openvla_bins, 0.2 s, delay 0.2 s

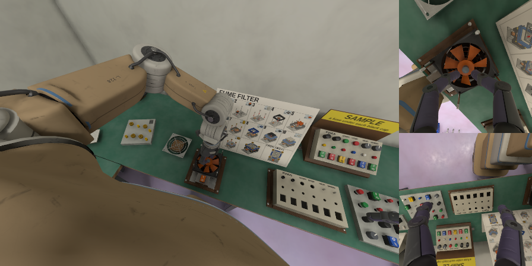R 441 206 262, 0 57 82, -88 -39 27, 126, tips 0 -74 146, 0 74 147. L 43 118 609, -1 57 82, 75 -54 38, 21, tips 0 19 146, 0 -18 146. Base. Head 28 55. Camera 646, 0 -57 -82

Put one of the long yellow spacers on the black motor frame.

128 128 128 128 128 128 255 128 128 128 128 128 128 110 114 126 129 133 135 42 128 128 128 128 128 128 128 128 128 128 128
